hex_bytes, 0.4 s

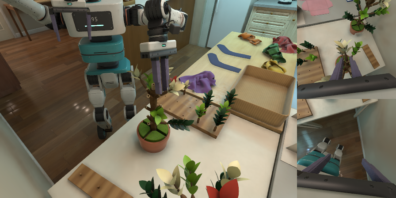R -363 266 784, -18 98 7, -88 -12 -46, 128. L 43 352 466, 8 93 -37, -75 -19 -63, 25. Base. Camera 694, -1 65 76, 100 2 0

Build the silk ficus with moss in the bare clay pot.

8008008008008008000009486C34F97DD903801CE6800800800
